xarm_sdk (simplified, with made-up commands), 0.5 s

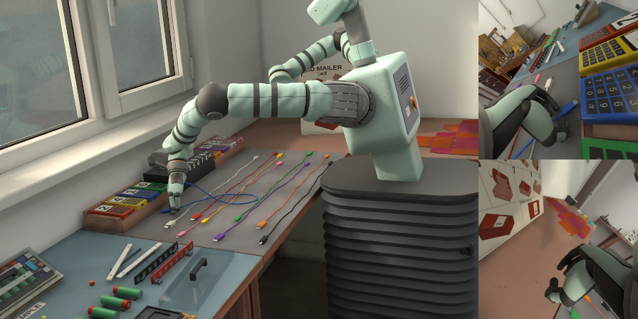R 379 -359 103, 4 -17 -98, -98 -18 -1, 9, tips 14 24 90, 15 55 92, 5 37 62. L 564 348 -3, 15 9 -98, 58 -81 1, 7, tips 15 -26 90, 15 -53 91, 6 -36 62. Base. Camera -239 1489 573, 43 -85 -30, -90 -42 -8
right.set_servo_cartesian([378.7, -358.8, 102.9, -179.6, -10.1, -79.7])
right.set_gripper_position(98)
right.move_thumb(14.5, 23.8, 90.3)
right.move_index(14.7, 54.9, 91.5)
right.move_middle(5.2, 36.6, 62.2)
left.set_servo_cartesian([563.8, 348.3, -3.4, 179.3, -10.2, 35.8])
left.set_gripper_position(69)
left.move_thumb(14.6, -25.6, 89.8)
left.move_index(14.9, -53.1, 90.9)
left.move_middle(5.7, -36.3, 62.5)
base.move(0.0, 0.0, 0.0)

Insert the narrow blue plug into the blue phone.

right.set_servo_cartesian([379.0, -358.7, 102.7, -179.7, -10.1, -79.7])
right.set_gripper_position(96)
right.move_thumb(14.5, 23.7, 90.4)
right.move_index(14.6, 55.4, 91.6)
right.move_middle(5.2, 36.6, 62.1)
left.set_servo_cartesian([563.7, 348.3, -5.7, 179.2, -10.3, 36.3])
left.set_gripper_position(5)
left.move_thumb(14.7, -29.9, 90.9)
left.move_index(15.0, -47.4, 91.4)
left.move_middle(5.6, -36.2, 61.7)
